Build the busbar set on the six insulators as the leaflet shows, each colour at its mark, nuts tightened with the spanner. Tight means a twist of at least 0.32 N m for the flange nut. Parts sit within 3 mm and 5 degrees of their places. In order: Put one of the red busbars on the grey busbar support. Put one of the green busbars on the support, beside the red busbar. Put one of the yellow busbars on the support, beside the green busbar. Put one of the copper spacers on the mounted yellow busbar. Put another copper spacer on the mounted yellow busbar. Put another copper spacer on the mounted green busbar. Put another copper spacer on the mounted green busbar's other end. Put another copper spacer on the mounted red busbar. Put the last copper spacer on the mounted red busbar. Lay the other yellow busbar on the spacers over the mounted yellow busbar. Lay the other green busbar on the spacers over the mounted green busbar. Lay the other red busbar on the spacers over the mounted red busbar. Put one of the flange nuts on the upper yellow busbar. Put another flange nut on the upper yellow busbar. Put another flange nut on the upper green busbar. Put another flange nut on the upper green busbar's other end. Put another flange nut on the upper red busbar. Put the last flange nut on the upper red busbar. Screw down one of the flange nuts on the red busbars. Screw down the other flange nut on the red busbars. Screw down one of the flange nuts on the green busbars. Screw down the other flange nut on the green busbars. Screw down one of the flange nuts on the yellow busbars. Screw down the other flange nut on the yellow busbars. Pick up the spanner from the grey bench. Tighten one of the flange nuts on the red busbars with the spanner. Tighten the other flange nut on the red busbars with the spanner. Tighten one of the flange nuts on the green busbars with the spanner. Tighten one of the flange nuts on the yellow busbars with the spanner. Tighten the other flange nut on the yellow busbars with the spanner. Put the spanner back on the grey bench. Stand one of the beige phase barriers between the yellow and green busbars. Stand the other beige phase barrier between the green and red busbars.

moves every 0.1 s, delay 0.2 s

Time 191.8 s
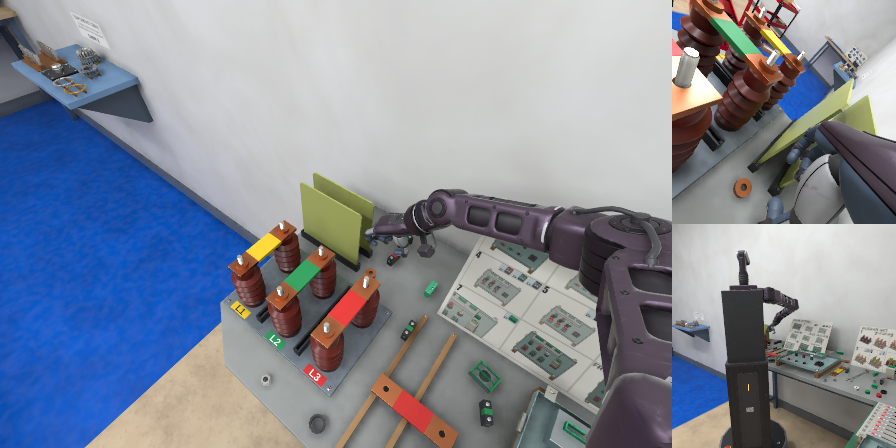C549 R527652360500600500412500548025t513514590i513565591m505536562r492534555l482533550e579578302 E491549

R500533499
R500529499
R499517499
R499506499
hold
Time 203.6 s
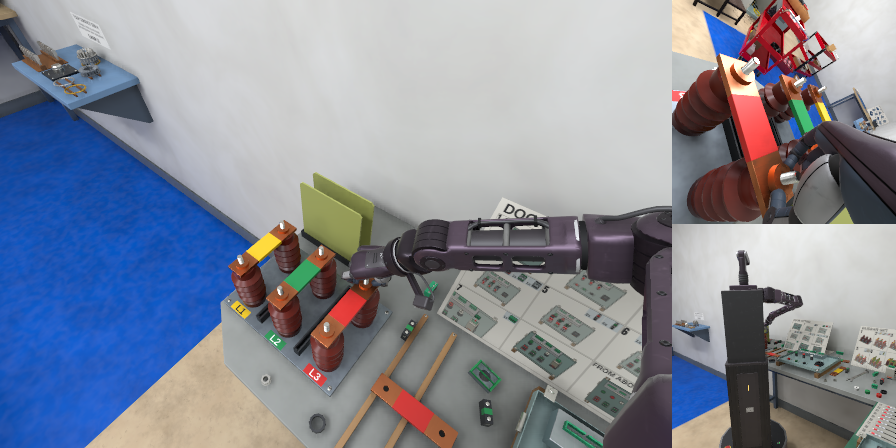C549 R514641335503598521401499515013t513521591i514555592m505538552r491536547l482535542e589568298 E491549

Rt500499500i500501500
Rt499496500i500503500
Rt499494500i500505500
Rt499492499i499508499m500499505r500499503l500499503
Rt500496500
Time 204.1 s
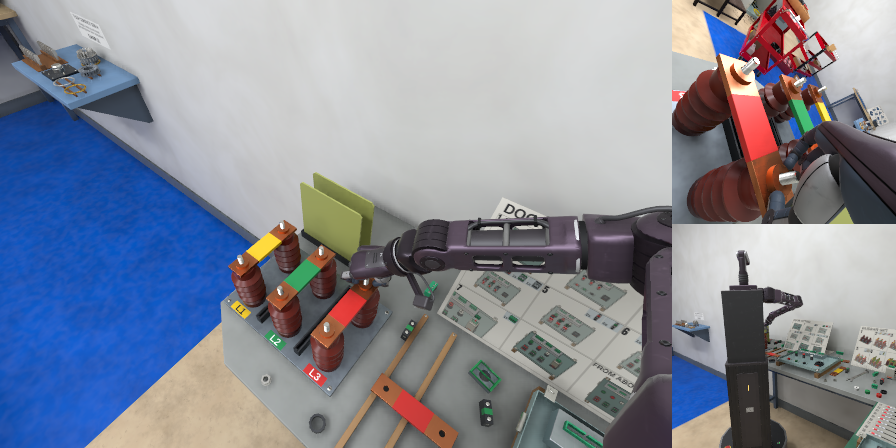C549 R514641335503598521401499515018t513517591i514559592m505538552r491536547l482535542e589568298 E491549

Ri499503500m500499510r500498505l501498505
R500500499t501501500m500500508r500499503l500499502
R499492499499500500500m500500508l500500501
R499481499497500500500m500501508r500500502l500500501
R499467500492500500500m499501508
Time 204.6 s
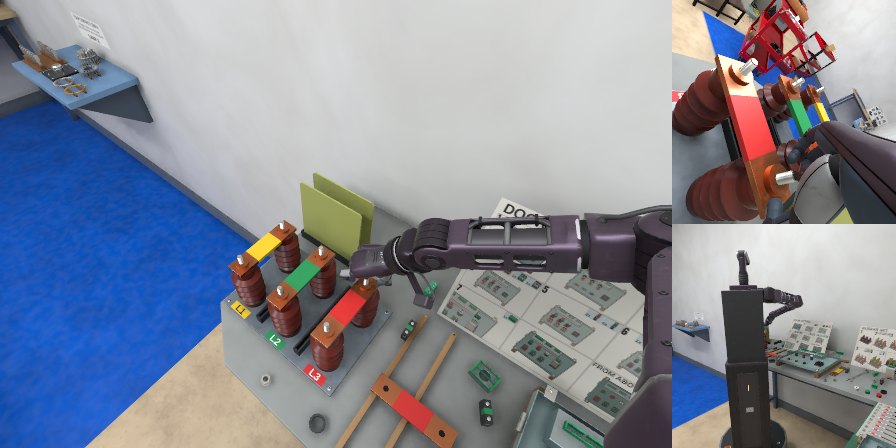C549 R514640335502598521401499515024t513514591i513565592m505536560r491534552l481533547e589567298 E491549

R500459501487500501500m500500501l501500501
R499460501486500502500m500500498r500500502l501500501
R499468500488500502500m500500496l501500501
R499481500493500501500m500500498l500500501
R499492499l500500501
